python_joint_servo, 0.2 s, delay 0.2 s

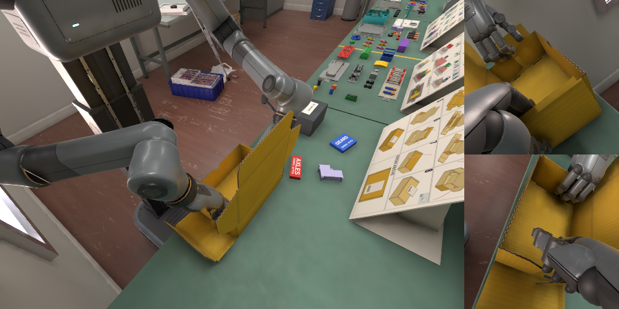R joints 5 29 -33 112 34 -82 -31, 435 -146 872, -6 -33 -94, 31 89 -33, 0, tips 67 95 79, 27 81 105, 6 84 111, -16 78 105. L joints 11 30 -31 96 65 -70 -63, 458 120 828, 0 -1 -100, 0 100 -1, 4, tips 16 -42 122, 25 -62 124, 6 -63 124, -14 -64 120. Torso joints 788. Base. Camera 664 -266 1347, -45 51 -73, 80 60 -6
right.servo_j([0.094, 0.509, -0.582, 1.953, 0.597, -1.427, -0.549])
right.gripper.move(0.000)
right.move_thumb(0.067, 0.095, 0.079)
right.move_index(0.027, 0.081, 0.105)
right.move_middle(0.006, 0.084, 0.111)
right.move_ring(-0.016, 0.078, 0.105)
left.servo_j([0.191, 0.532, -0.537, 1.677, 1.131, -1.225, -1.107])
left.gripper.move(0.004)
left.move_thumb(0.016, -0.042, 0.122)
left.move_index(0.025, -0.062, 0.124)
left.move_middle(0.006, -0.063, 0.124)
left.move_ring(-0.014, -0.064, 0.120)
torso.move(0.788)
base.move(0.000, 0.000, 0.000)

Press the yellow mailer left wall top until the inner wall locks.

right.servo_j([0.096, 0.508, -0.589, 1.945, 0.600, -1.438, -0.546])
right.move_middle(0.006, 0.085, 0.112)
right.move_ring(-0.016, 0.080, 0.107)
left.servo_j([0.194, 0.531, -0.539, 1.669, 1.130, -1.224, -1.110])
left.gripper.move(0.000)
left.move_thumb(0.019, -0.059, 0.115)
left.move_index(0.024, -0.049, 0.120)
left.move_middle(0.006, -0.061, 0.123)
left.move_ring(-0.014, -0.061, 0.120)
